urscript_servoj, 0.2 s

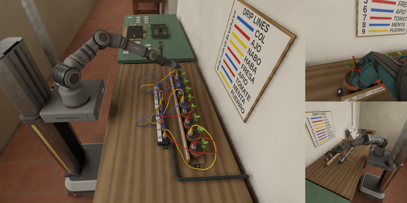R joints -57 65 -43 72 18 4 86, 657 311 943, 42 56 -71, 81 -59 2, 3, tips 14 28 91, 15 49 92, 5 38 53. Torso joints 594. Base. Camera 447 -712 1613, 3 71 -70, 100 -5 0
servoj([-0.9974, 1.1345, -0.7464, 1.2630, 0.3124, 0.0697, 1.5084])
rq_move(245)
set_thumb([0.014, 0.028, 0.091])
set_index([0.015, 0.049, 0.092])
set_middle([0.005, 0.038, 0.053])
set_torso([0.594])
set_base([0.000, 0.000, 0.0000])

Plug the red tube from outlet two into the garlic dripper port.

servoj([-0.9993, 1.1392, -0.7477, 1.2625, 0.3142, 0.0671, 1.5107])
rq_move(255)
set_thumb([0.015, 0.035, 0.088])
set_index([0.016, 0.042, 0.088])
